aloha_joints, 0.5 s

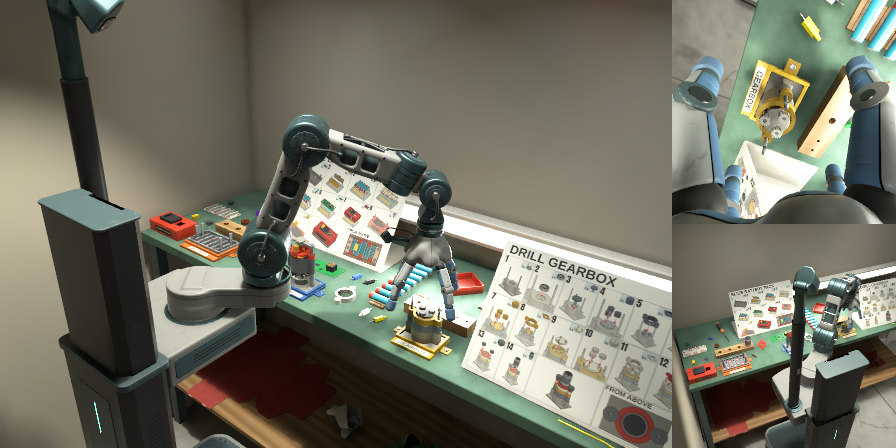R joints 51 4 13 104 1 63 -33, 378 -427 123, -1 0 -100, 93 -38 0, 160, tips 0 -93 158, 94 0 158, 0 93 158, -94 0 157. Torso joints 576. Base. Camera -611 -928 791, 72 56 -41, 62 -79 1
[0.883, 0.061, 0.235, 1.815, 0.016, 1.091, -0.571, 1.00, 0.000, -0.093, 0.158, 0.094, 0.000, 0.158, 0.000, 0.093, 0.158, -0.094, 0.000, 0.157, 0.576, 0.000, 0.000, 0.000]

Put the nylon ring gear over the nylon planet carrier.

[0.874, 0.042, 0.135, 1.876, 0.016, 1.129, -0.629, 0.81, 0.000, -0.073, 0.158, 0.073, 0.000, 0.158, 0.000, 0.073, 0.158, -0.073, 0.000, 0.157, 0.576, 0.000, 0.000, 0.000]
